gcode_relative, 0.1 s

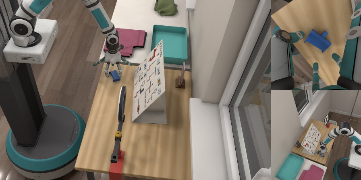R 513 73 861, 0 0 -100, 14 -99 0, 100, tips 0 -58 147, 113 -37 129, 34 47 147, -34 47 147, -113 -37 129. Base. Camera 679 -1219 2045, -1 69 -72, 100 6 4

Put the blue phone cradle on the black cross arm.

G91 G1 X0.4 Y0.5 Z-7.4 A0.0 B0.0 C0.0 S100.0
